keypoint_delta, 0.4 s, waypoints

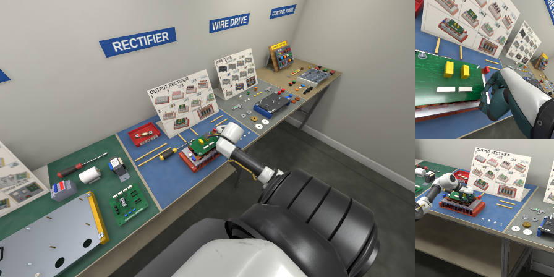R 65 616 537, -2 100 9, -14 -9 99, 1, tips 17 35 107, 18 56 109, 6 44 66, -10 42 58, -22 41 53. Base. Head -40 48. Camera 699, 0 74 67, 100 0 0

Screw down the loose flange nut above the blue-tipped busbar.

R491500499506500503532501488t502511494i503489493m500500499r500501499l500500499 B500500500
